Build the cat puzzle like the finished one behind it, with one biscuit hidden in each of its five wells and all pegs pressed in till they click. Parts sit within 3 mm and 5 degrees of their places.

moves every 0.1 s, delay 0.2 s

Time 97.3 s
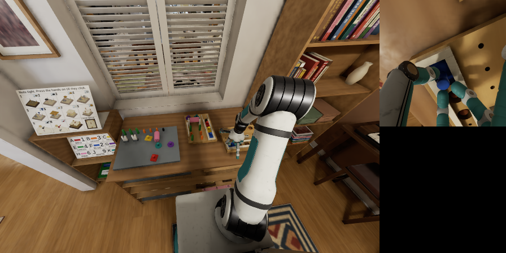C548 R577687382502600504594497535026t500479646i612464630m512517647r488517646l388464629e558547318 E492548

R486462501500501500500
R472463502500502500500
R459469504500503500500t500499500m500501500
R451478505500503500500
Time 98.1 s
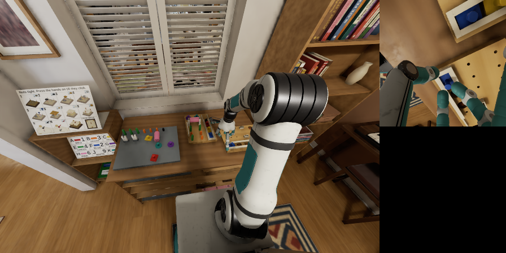C548 R554664384502600503596497529027t500478646i613464629m512518647r488517646l388464629e547538304 E492548

R445498505500504501500
R445499505500504501500
R445500505500503502500
R446500506500503502500
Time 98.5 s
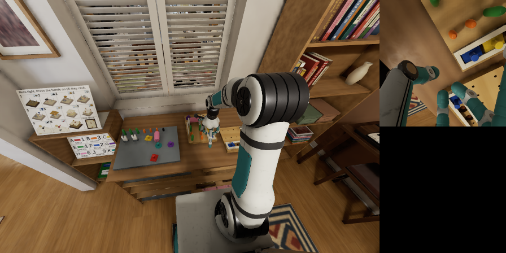C548 R530662387503600503597497524027t500478646i613464629m512518647r488517646l388464629e540538305 E492548

R446501506499504501500
R445501506500504501500
R445501505500504501500
R446500505500504501500
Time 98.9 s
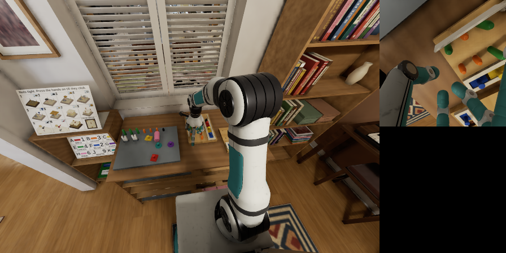C548 R506661389502600502598498518027t500478646i613464629m512518647r488517646l388464629e531541309 E492548

R446500506500504501500
R446501506500503501500
R446501505500503501500
R446500505500504501500
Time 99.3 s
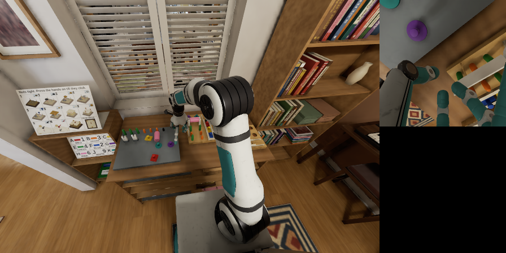C548 R482661391502600502599498512027t500478646i613464629m512518647r488517646l388464629e521546313 E492548

R446500506500504501500
R446502506500504501500
R446504506500504501500
R446507505500504501500
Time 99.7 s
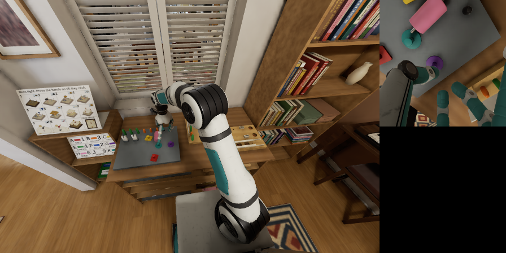C548 R458661394502600501600498507027t500478646i613464629m512518647r488517646l388464629e510555318 E492548

R447511505500503501500
R451519505500503501500
R459526504500503501500
R475527502
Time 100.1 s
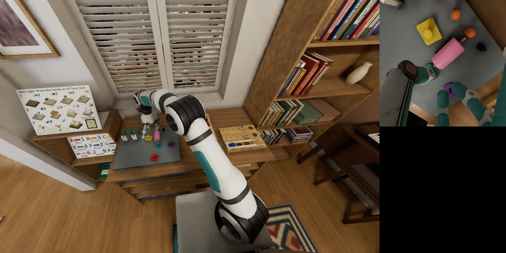C548 R434664396501600500600499501027t500478646i613464629m512518647r488517646l388464629e497568323 E492548

R489522500
R498512500
hold
R502500500500500501500
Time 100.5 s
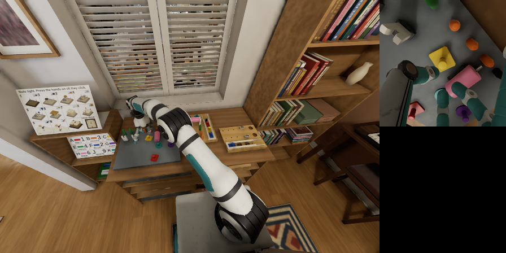C548 R422675397501600500600499498027t500478646i613464629m512518647r488517646l388464629e489582327 E492548

R502500499
R501501499
R501506499
R502513499
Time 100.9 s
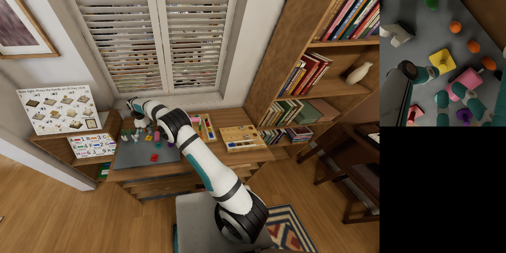C548 R422676397500600500600500498027t500478646i613464629m512518647r488517646l388464629e489583327 E492548

R502522499
R501527500
R501523499
R501515499
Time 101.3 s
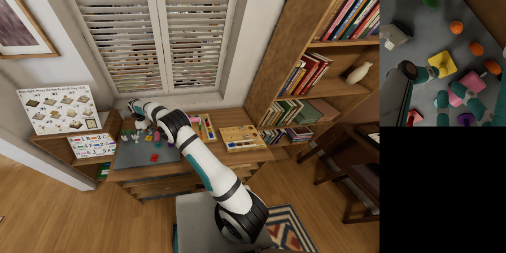C548 R422681397500600500600500498027t500478646i613464629m512518647r488517646l388464629e488585328 E492548

R502507499
hold
hold
hold
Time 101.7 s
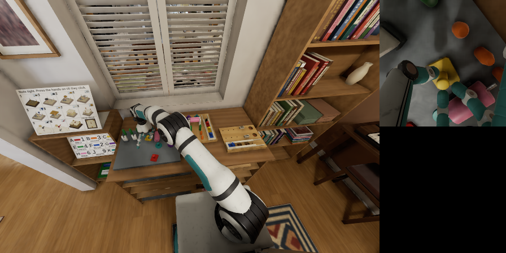C548 R422689397500600500600500498027t500478646i613464629m512518647r488517646l388464629e488588329 E492548

hold
hold
R501499499
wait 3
Rt500503500m498497500r501498500
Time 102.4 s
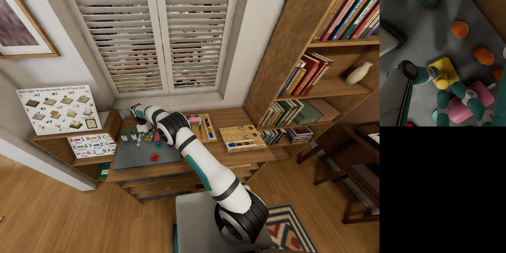C548 R422688397500600500600500498027t500478646i613464629m512518647r488517646l388464629e488588329 E492548

Rt500504500m497496500r502497500
Rt500504501m497496500
Rt500504500m497495499r502497500
Rt500505500m497495500r502497500
Rt500506500r502496501
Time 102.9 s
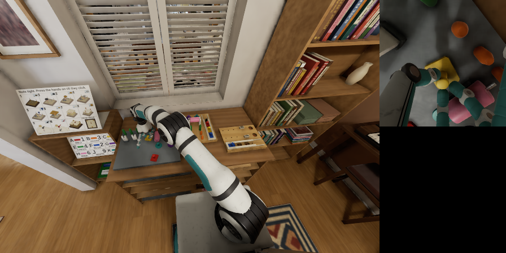C548 R422688397500600500600500498020t500482647i613464629m510514647r490515646l388464629e488588329 E492548

Rt500500499m500500499r502496501
Rt500503498m498497498r501499499
Rt500511494i497501502m494491495r505494495l502501502
Rt500517491i494502505m491487492r507490492l505501504
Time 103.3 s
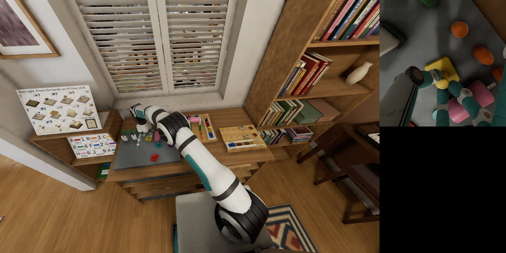C548 R422688397500600500600500498016t500484647i613464629m509513647r491512648l388464629e488588329 E492548

Rt500517491i494502505r508489492l506502505
Ri494502505l506502505
Rt500515491i494502505m492487491l506502505
Ri494502504l506502504
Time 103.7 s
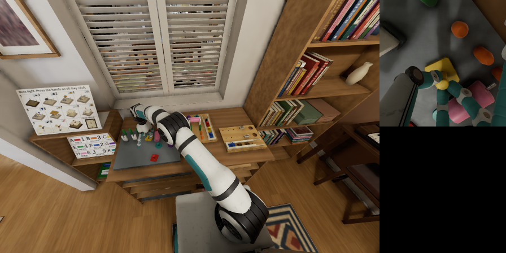C548 R422688397500600500600500498013t500486647i608465633m508512647r491512646l392465633e488588329 E492548

Ri494502504l506502504
R502495499i493502504m492487492l506502504
R502485499i493502504l507502504
R505471499i494502503l507502504
